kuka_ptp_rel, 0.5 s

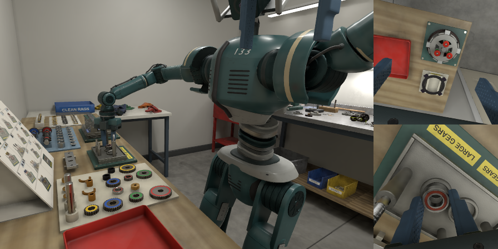R joints 62 85 -85 96 85 -68 -39, 368 -500 52, 0 0 -100, -77 64 0, 34. L joints 5 126 29 117 -43 98 -141, 289 300 433, 0 0 -100, 0 100 0, 110. Torso joints 476. Base. Camera 564 515 379, -50 -83 -23, -86 51 3

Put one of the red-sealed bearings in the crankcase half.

R: PTP_REL {A1 -1.04, A2 -0.95, A3 -0.56, A4 -1.05, A5 -0.57, A6 1.40, A7 -0.16}
R: GRIP(0.8)
L: PTP_REL {A1 -0.12, A2 0.11, A3 0.05, A4 -0.05, A5 0.03, A6 -0.06, A7 -0.01}
